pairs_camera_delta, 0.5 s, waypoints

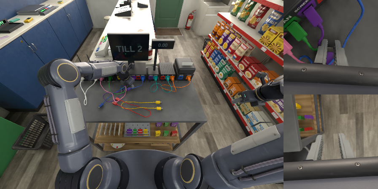R 524 39 598, 0 31 95, 100 0 0, 31. L -76 -66 820, 25 39 89, 71 55 -44, 13. Base. Head 0 52. Camera 1506, 0 -62 -79

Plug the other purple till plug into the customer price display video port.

R: position x=-1 y=-1 z=+0 rotation rx=+0.0 ry=-0.5 rz=-0.2 | L: position x=-7 y=+5 z=+0 rotation rx=+0.0 ry=-0.2 rz=+0.0 grip=+14 | base forward=+1 left=+0 turn_left=+0.0 | head pan=-0.1 tilt=-0.1
